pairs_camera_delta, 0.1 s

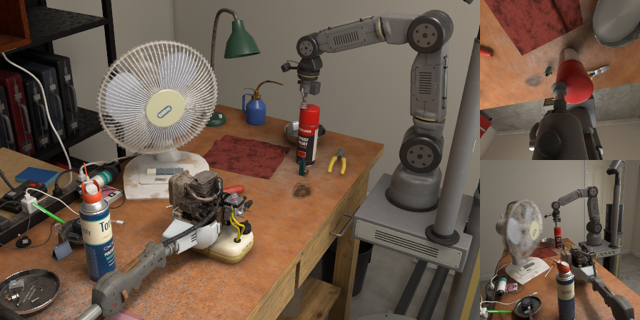R 201 -166 1724, -7 89 46, 54 -35 76, 40. Base. Camera 868, 1 -88 -47

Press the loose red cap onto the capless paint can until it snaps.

position x=-46 y=+7 z=-16 rotation rx=-1.3 ry=+1.3 rz=+8.1
